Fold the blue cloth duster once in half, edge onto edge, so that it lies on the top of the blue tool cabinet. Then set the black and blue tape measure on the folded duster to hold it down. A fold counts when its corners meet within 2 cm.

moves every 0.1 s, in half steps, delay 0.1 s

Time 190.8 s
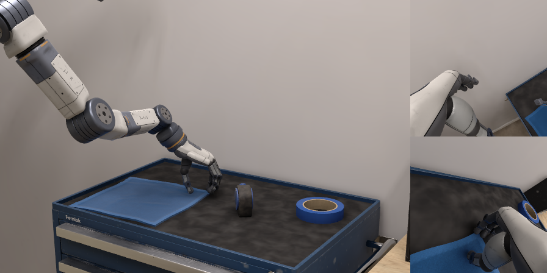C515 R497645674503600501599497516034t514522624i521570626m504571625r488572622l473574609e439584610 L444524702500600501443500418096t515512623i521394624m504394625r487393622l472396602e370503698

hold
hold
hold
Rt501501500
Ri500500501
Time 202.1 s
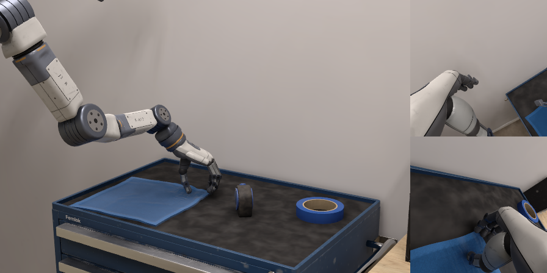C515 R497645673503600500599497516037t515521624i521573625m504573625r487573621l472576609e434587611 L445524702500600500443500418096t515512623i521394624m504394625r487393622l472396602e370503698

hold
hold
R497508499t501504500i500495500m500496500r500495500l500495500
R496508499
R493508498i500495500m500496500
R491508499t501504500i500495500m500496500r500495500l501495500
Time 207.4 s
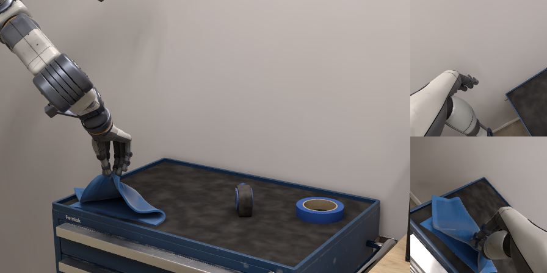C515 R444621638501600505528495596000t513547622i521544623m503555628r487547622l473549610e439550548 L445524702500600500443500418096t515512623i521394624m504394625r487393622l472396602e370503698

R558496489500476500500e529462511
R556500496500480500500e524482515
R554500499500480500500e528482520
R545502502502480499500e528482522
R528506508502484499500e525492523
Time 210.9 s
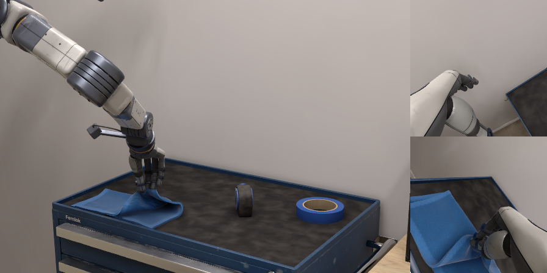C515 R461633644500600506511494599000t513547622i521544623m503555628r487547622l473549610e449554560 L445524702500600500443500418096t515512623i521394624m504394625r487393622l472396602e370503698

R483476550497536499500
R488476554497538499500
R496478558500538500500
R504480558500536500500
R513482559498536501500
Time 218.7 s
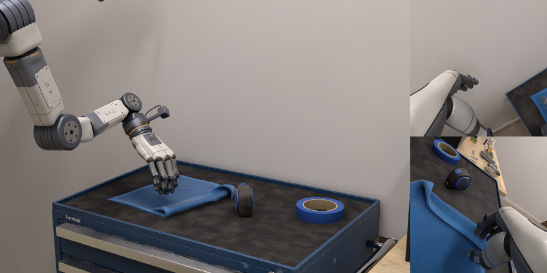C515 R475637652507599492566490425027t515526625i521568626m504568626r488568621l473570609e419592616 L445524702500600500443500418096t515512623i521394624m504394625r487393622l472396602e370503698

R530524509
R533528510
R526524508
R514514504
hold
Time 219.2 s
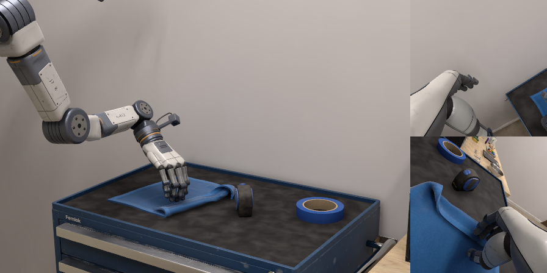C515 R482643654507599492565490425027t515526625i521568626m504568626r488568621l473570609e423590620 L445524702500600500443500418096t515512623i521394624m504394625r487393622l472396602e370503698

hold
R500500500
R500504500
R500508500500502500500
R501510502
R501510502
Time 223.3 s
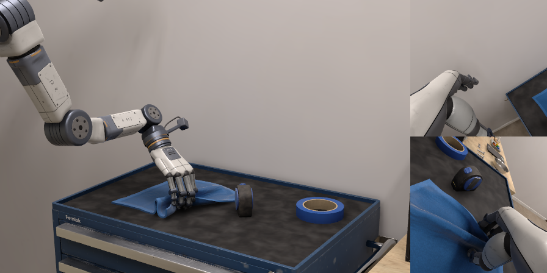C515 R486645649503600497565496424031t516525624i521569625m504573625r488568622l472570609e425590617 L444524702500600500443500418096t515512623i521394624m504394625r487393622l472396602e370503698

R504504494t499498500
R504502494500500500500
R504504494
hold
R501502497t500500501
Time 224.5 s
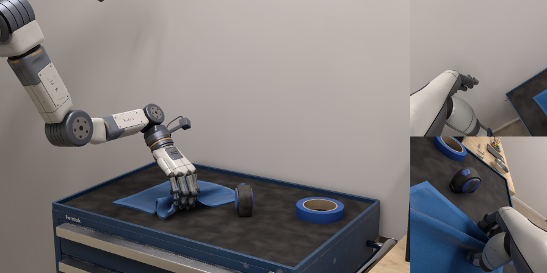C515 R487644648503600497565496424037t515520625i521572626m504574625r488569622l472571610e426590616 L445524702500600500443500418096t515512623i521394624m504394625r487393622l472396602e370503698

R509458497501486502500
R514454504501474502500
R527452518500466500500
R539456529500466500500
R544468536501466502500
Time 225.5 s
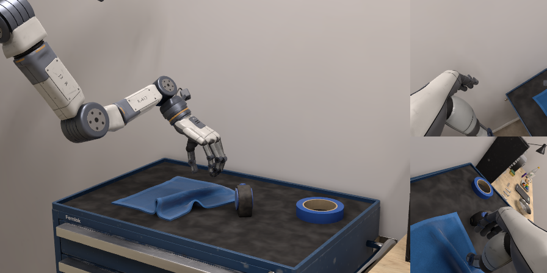C515 R502627657502600498593497464041t515518625i521575626m504575626r488575622l472577610e435586612 L445524702500600500443500418096t515512623i521394624m504394625r487393622l472396602e370503698

R500500500500500500500
hold
R496502501500498500500t500502500i500498500m500498500r500498500l500498500
R483506512500488500500
R466514526501480502500e490508489
R452520539501476502500
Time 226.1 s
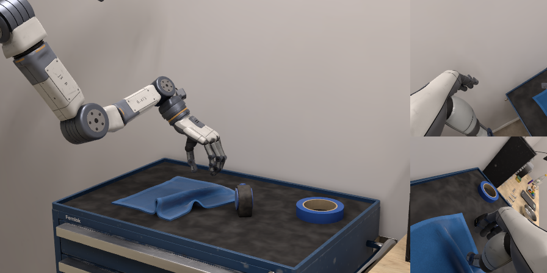C515 R500628660502600499596497472038t515520625i521573626m504573626r488574622l472576610e435587612 L445524702500600500443500418096t515512623i521394624m504394625r487393622l472396602e370503698

R442524549500474500500
R436528555502474499500
R437532552502476499500
R442538547500476500500
R452542539500476500500
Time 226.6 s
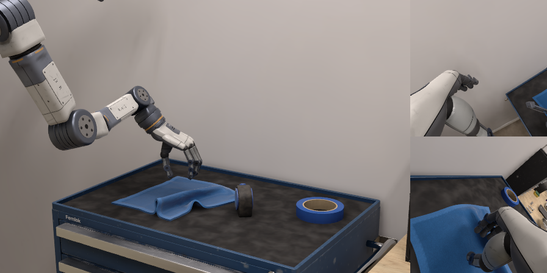C515 R483635673503600500600497496037t515520625i521573626m504573626r488573622l472575610e428590612 L445524702500600500443500418096t515512623i521394624m504394625r487393622l472396602e370503698

R466540526501486502500
R478536518e501498504
R492524509e513496500
R500516500500500500500e511496496
R502510499
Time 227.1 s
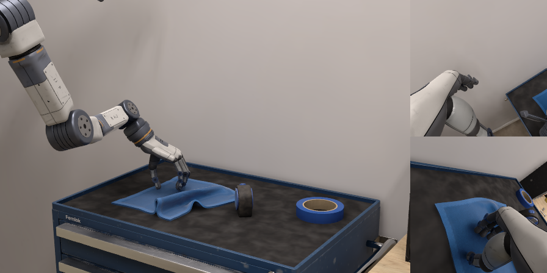C515 R477644679502600500600498504037t515520625i521573626m504573626r488573622l472575610e426591613 L445524702500600500443500418096t515512623i521394624m504394625r487393622l472396602e370503698

R498508501
R485506507m500501500
R473506515500500500500t501500500
R459506524e495500510
R450504527e506494513
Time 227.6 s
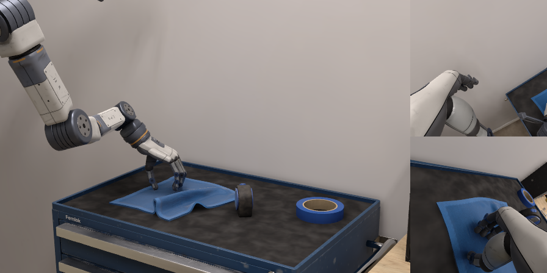C515 R473645681503600500600497504036t514522624i521573626m504573626r488573622l472575610e426590614 L445524702500600501443500418096t515512623i521394624m504394625r487393622l472396602e370503698

R448504528m500500499e503494516
R450504527t501498500i501500499e490498520
R454504526e482502521
R461502521t501497500
R477492512m500500501
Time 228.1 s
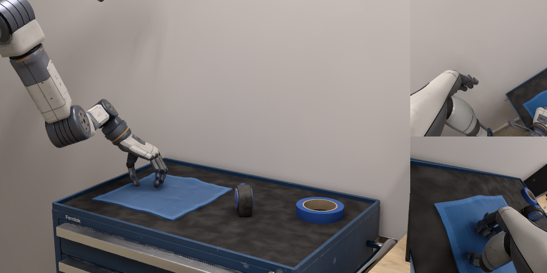C515 R460645688502600500600498505036t515522624i522573625m504573625r488573622l472575610e425590619 L444524702500600500443500418096t515512623i521394624m504394625r487393622l472396602e370503698

R493480504
R513460496t500504500i499500500r500496500l500496500e518494492
R534448487t500511499i499496500m500498499e535490484
R560452476t500500501i499501501m500499500r500499500l500500499
R582466467i500501501r500503500l500503500
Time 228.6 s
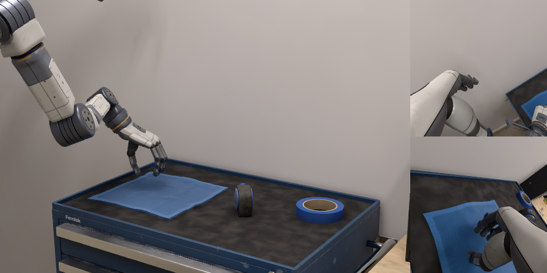C515 R463636687502600500600498505031t515526624i521571625m504573625r488570622l472572610e427589618 L444524702500600500443500418096t515512623i521394624m504394625r487393622l472396602e370503698

R595480462t500494500m500501500
R601492460t500498500
R595506462
R587516465
R566524472
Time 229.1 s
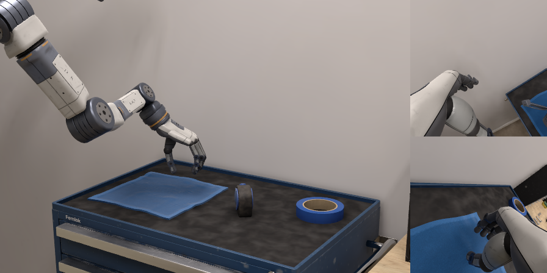C515 R489633677502600500600498505038t515521625i521573626m504573625r488573622l472576610e438585612 L445524702500600500443500418096t515512623i521394624m504394625r487393622l472396602e370503698

R546524481
R522516491
hold
hold
R499500498
R503502501
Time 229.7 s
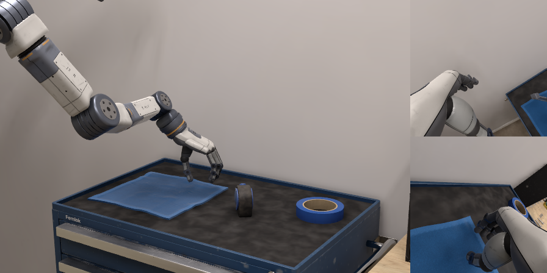C515 R498637674502600500600498505037t515521625i521573626m504573625r488573622l472576610e441583611 L445524702500600500443500418096t515512623i521394624m504394625r487393622l472396602e370503698

R514506510500498500500
R525510519500496500500
R533514525499496498500
R534518527499496498500
R528520522500494500500
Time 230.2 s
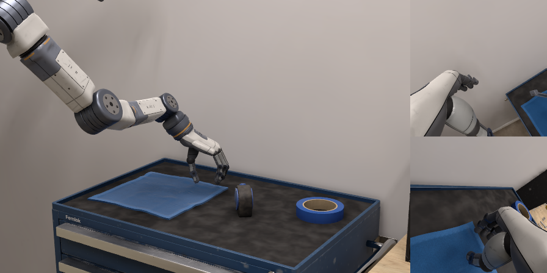C515 R503640677502600500600498507037t515521625i521573626m504573625r488573622l472576610e442580617 L445524702500600500443500418096t515512623i521394624m504394625r487393622l472396602e370503698

R520520515500494500500
R511516507
R503512501
R500512500
R500510500
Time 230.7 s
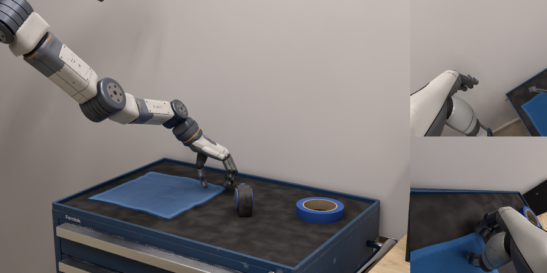C515 R507644681503600500599498510037t515521625i521573626m504573625r488573622l472576610e443576625 L445524702500600500443500418096t515512623i521394624m504394625r487393622l472396602e370503698

R500506500
R499506498
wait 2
R497508497t500506500i500494500m500496501r500495500l501496500
R495510497
R495510497t501506500i500494500m500495500r500495500
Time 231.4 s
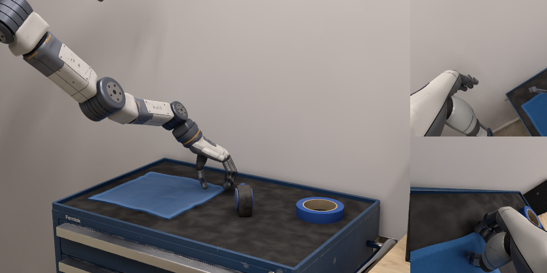C515 R507645681503600500599497510036t514521625i521572626m504573625r488573622l472575610e443576625 L444524702500600500443500418096t515512623i521394624m504394625r487393622l472396602e370503698

R494510496t501506500i500493500m500494500r500495500l500496500
R492510496t501506500i500493500m500494500r500495500l500496500
R494510496t501506500i500493500m500495500r500495500l500496500
R494510496t501506500i500493500m500494500r500495500l500495500
R494510496t501506500i500493500m500494500r500495500l500494500
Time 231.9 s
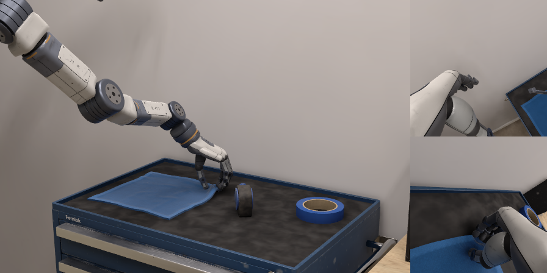C515 R506645681503600500599497510020t514528625i521562626m504564626r488564622l473568610e443577625 L444524702500600501443500418096t515512623i521394624m504394625r487393622l472396602e370503698

R494510494t501506500i500493500m500495500r500495500l500494500
R492510494t501506499i500492499m500494499r500495500l500494500
Rt501507500i500492499m500495500r500495500l500494500
R494510496i500493498m500495500r500495500l500494499
R492510496t501501499i500494498m500495500r500495500l500494499
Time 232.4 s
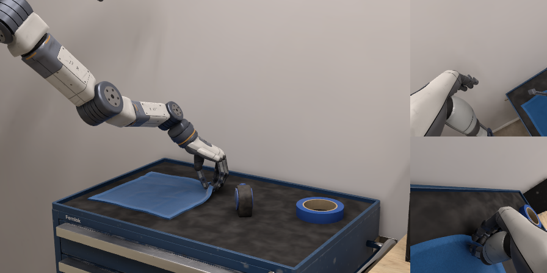C515 R504645681503600500599497510005t514534625i521553626m504556625r488557622l472559610e442578623 L444524702500600500443500418096t515512623i521394624m504394625r487393622l472396602e370503698

R492510496t501500499i500497499m500494500r500494500l500494500
Rm500494499r500494500
Rt501502499r500495500l500495500
Rt502517495i498491497m500497498
R496508495t504531488i498483493m501494496
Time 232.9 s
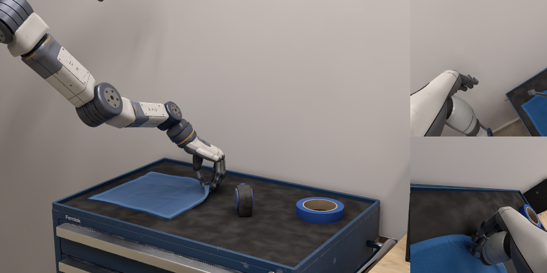C515 R504645681503600500599497510002t514534625i522551626m504550626r487548622l472551609e442579623 L444524702500600500443500418096t515512623i521394624m504394625r487393622l472396602e370503698

R496502495t506540480i497478489m501491494
R498494494t506540479i499477488m501489494
R497488497
R493482498e507502483
R487476498i497475488e505504477
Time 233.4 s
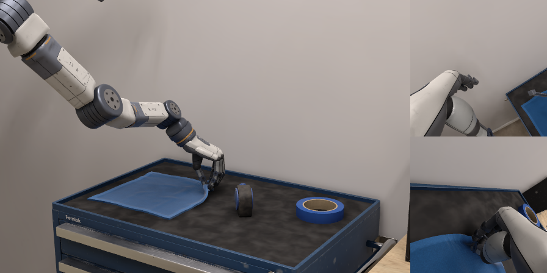C515 R503644680503600500599497510000t514538624i521552626m502550625r487547622l472549609e442579621 L445524702500600500443500418096t515512623i521394624m504394625r487393622l472396602e370503698

R482476496m503489495e499506479
R487486498t506538480e498504486
hold
Rt506539479m503489494
R500500500
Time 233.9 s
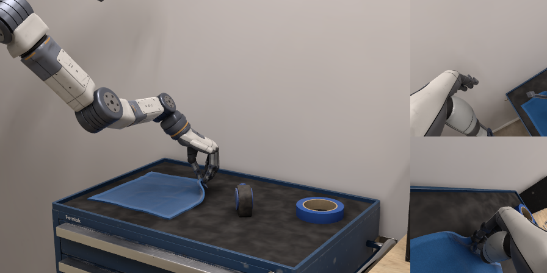C515 R500639680503600500599497510000t514538624i522551626m502549625r488547622l472549609e442580617 L445524702500600500443500418096t515512623i521394624m504394625r487393622l472396602e370503698

hold
hold
hold
R497500499500498500500
R486494496502484499500
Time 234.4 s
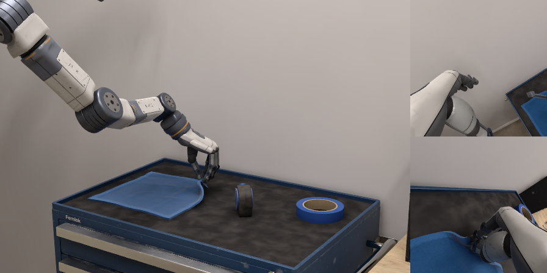C515 R500639680503600500599497510000t516539624i522551626m508551627r488547622l472549609e442580617 L445524702500600500443500418096t515512623i521394624m504394625r487393622l472396602e370503698

R470486493502470499500
R454478488501464497500
R441474486501462497500
R432476485500462500500
R425478483500462500500
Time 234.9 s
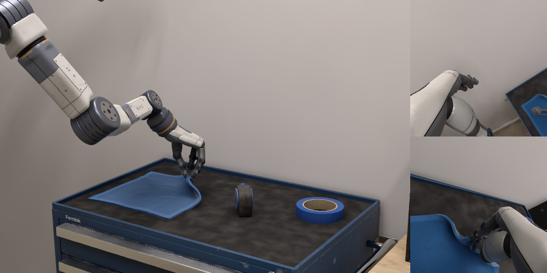C515 R488634677505600502592495539000t516539624i522551626m508551627r488547622l472549609e442583603 L445524702500600500443500418096t515512623i521394624m504394625r487393622l472396602e370503698

R422484481500462500500
R420490480502462499500
R420494480502462499500e502484442
R420498480500464500500e504480448
R422498475500464500500
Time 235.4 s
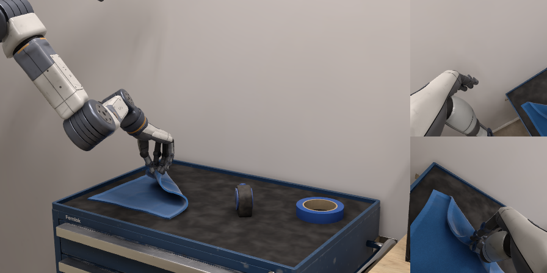C515 R467631671505600504573493569000t517539624i522552626m508551627r488547622l472549609e442581585 L445524702500600500443500418096t515512623i521394624m504394625r487393622l472396602e370503698

R429494469503462501500
R443484454503462501500
R457476440500464500500
R477470432498464501500
R495468428499462503500
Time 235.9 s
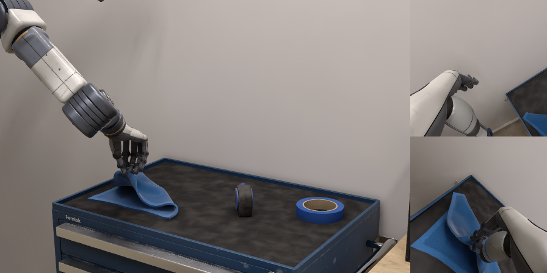C515 R451627659504600507544492589000t517539624i522552626m508551627r488547622l472549609e445569569 L445524702500600500443500418096t515512623i521394624m504394625r487393622l472396602e370503698

R513468437501464502500
R527470447500466500500
R534478463498464501500
R537484479498464501500
R529490492500476500500
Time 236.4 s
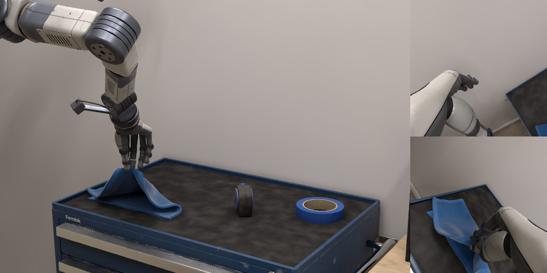C515 R456619645501600506511493599000t517539624i522552626m508551627r488547622l472549609e458534564 L444524702500600500443500418096t515512623i521394624m504394625r487393622l472396602e370503698

R511496501
hold
R500500500500500500500
hold
hold
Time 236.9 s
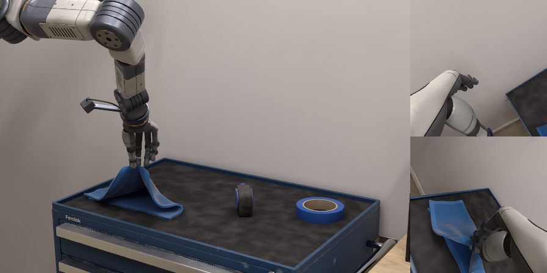C515 R458618645500600507504493600000t517539624i522552626m508551627r488547622l472549609e460528567 L445524702500600500443500418096t515512623i521394624m504394625r487393622l472396602e370503698

hold
hold
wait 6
Re498506494
hold
R508504506
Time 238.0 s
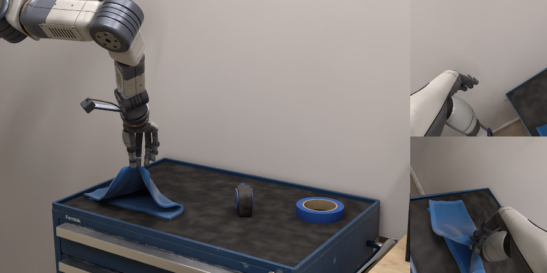C515 R458619645500600507504493600000t517539624i522552626m508551627r488547622l472549609e460529567 L445524702500600500443500418096t515512623i521394624m504394625r487393622l472396602e370503698

R518508517e486552482 Le499502498
R527514525e472592473
R531524536e471610489
R540536533e480596511
R549538526
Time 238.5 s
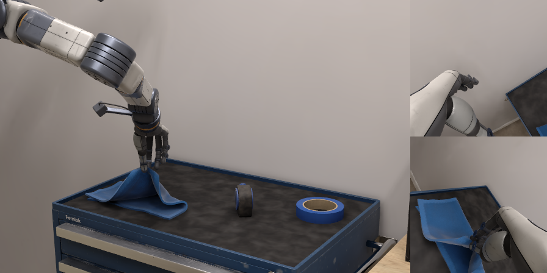C515 R465623651500600507505493600000t517539624i522552626m508551627r488547622l472549609e456545564 L444524702500600501443500418096t515512623i521394624m504394625r487393622l472396602e370503698

R549542513
R546542491
R539542470
R524540456
R509536451
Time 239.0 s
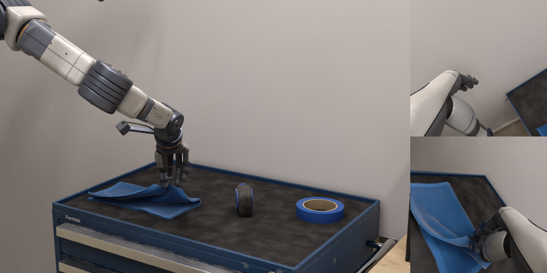C515 R477634650500600507505493600000t517539624i522552626m508551627r488547622l472549609e453558568 L445524702500600500443500418096t515512623i521394624m504394625r487393622l472396602e370503698

R500530456
R496520470
R499510485
hold
hold
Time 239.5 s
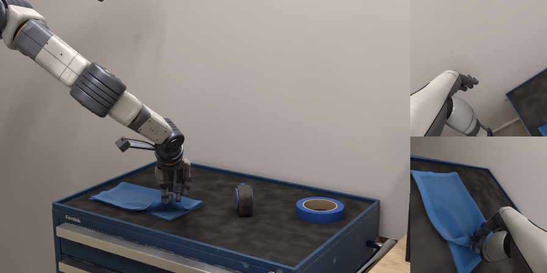C515 R477640641501600507505493600000t517539624i522552626m508551627r488547622l472549609e450559565 L445524702500600500443500418096t515512623i521394624m504394625r487393622l472396602e370503698

R499498498t503538479
R501496496t501528487i497483493m496493495r499506501l498506501
R501496491t499501498i499506499m496511499r499517502l497520503
R502492487t498478500i500526500m499526499r498531501l499528501
R504484486t498470500i499530499m499530500r499531500l501525500
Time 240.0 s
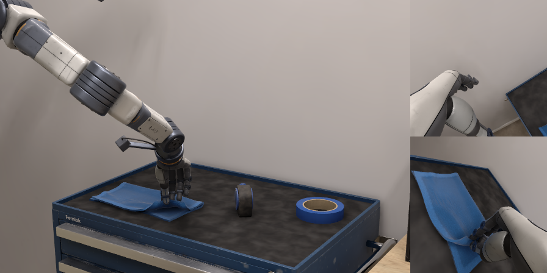C515 R478639640501600507504493600001t516540623i523555627m504556625r486557623l469561611e451558564 L445524702500600500443500418096t515512623i521394624m504394625r487393622l472396602e370503698

R503476489501500502500t499471500i498525498m500521499r501519498
R501466491t500487500i498511499m499510499r502508498l502510498
R502462493t500497500i499502499
R501474497
Ri500499500
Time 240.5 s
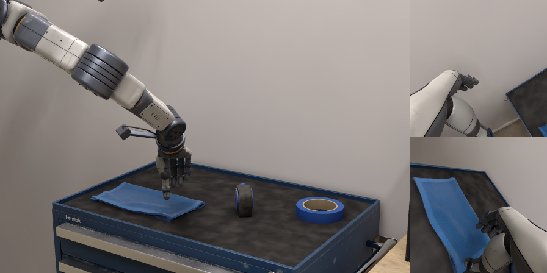C515 R478631637500600507504493600057t515511624i521583625m504582625r488582622l472584609e452550561 L445524702500600500443500418096t515512623i521394624m504394625r487393622l472396602e370503698

hold
hold
R511498501500516500500
R522494503498532501500
R528490503498536501500
R532488502498536501500
